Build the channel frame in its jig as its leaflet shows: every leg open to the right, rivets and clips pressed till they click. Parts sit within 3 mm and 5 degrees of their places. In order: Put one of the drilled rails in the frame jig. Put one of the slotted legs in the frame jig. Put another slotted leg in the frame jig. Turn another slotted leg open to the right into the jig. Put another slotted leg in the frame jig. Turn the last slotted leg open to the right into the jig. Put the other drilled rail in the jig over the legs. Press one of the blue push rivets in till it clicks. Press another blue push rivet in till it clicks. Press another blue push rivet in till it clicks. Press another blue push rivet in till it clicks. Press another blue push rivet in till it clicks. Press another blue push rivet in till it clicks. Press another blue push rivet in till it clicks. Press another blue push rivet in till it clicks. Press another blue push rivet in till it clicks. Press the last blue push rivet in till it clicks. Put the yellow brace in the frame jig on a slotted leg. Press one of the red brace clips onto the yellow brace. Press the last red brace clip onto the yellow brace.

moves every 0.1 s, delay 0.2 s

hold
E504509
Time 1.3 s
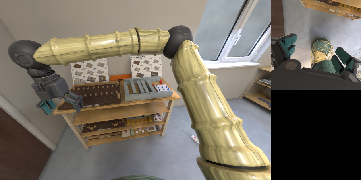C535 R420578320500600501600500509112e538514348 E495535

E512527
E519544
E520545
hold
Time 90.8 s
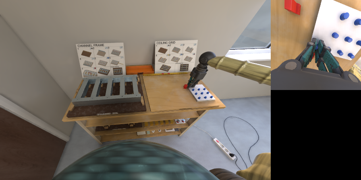C546 R613628387500600501510501400007e673560283 E500546

hold
hold
hold
R499487500
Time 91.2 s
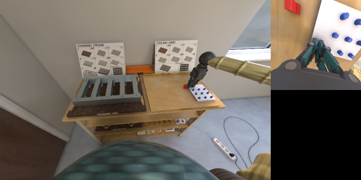C546 R613628387501600501510501400007e673560283 E500546

R498474500
R494470500
R487475500
R470482502
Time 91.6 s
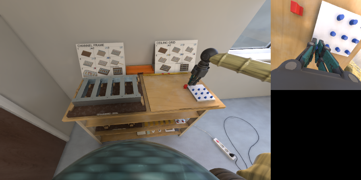C546 R612620388500600501510501400006e673558283 E500546

R453488503e487490525
R441493504
R435496503
R432496503
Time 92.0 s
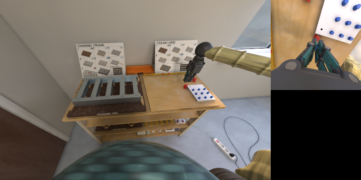C546 R593614389501600501510501400006e667552293 E500546

R431497504e471486540
R432498504e468489541
R432499504
R432498504
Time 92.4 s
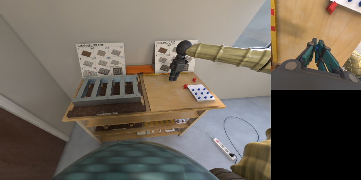C546 R564613390501600500510500400006e654546311 E500546

R432497504
R432497504e456490538
R432498504e454493537
R432498504e451493535
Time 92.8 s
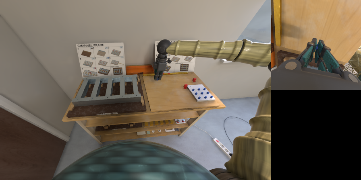C546 R534612391501600500510500400006e636539328 E500546

R432498504e449492532
R432498504e446493530
R432497504e445495528
R432497505e444497525
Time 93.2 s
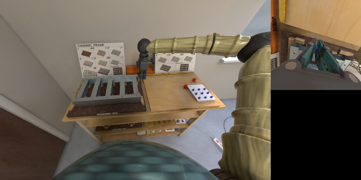C546 R504612393501600500510500400006e613536343 E500546

R432498505
R432498504
R432497504
R432498504
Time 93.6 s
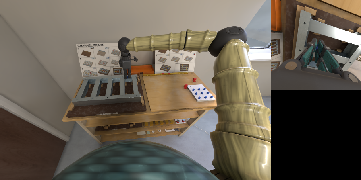C546 R474611394501600500510500400006e586535353 E500546

R432498505
R432498505
R432498505
R432498504
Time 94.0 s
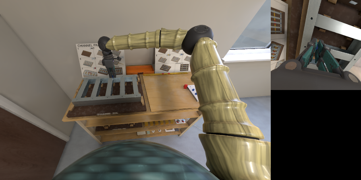C546 R445610396501600500510500400006e558536358 E500546

R433498504
R434498505
R437498505
R447500504
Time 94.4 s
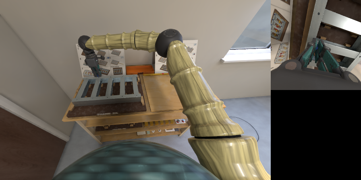C546 R415609397501600500510500400006e528540356 E500546

R459501503
R474503503
R485506503
R494505503
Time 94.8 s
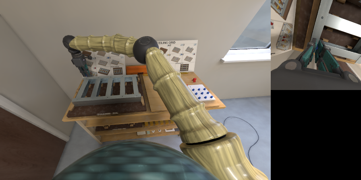C546 R396610398501600500510500400006e508545352 E500546

hold
hold
hold
R500499500
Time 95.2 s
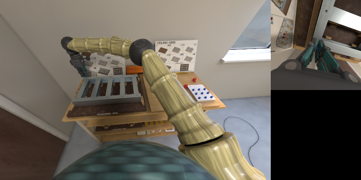C546 R395611399500600501510501400006e506546351 E500546

hold
hold
R501500500
R501500500
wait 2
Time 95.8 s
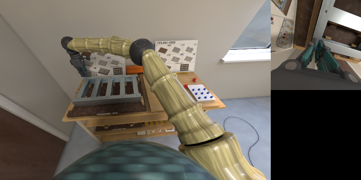C546 R395611399500600501510501400006e506546351 E500546

hold
R500502500
R500505500
R499506499
R499505499
R500505499
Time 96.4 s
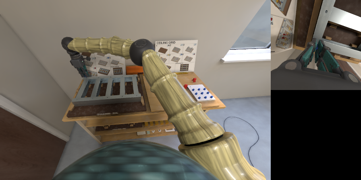C546 R395612399500600501510501400006e506547352 E500546

R500505500
R500506500
R500506500
R500506500
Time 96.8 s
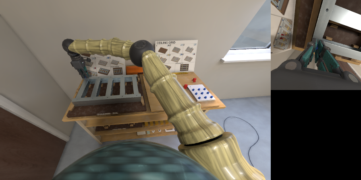C546 R395615399500600501510501400006e506548352 E500546

R500506499
R500508499
R500510500499499500500
hold
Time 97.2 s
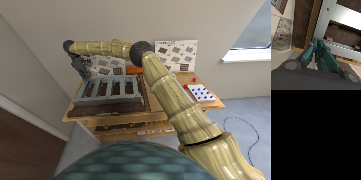C546 R395616399500600501510501400006e506548352 E500546

R500507500
R500504499
R500502499
R500500499
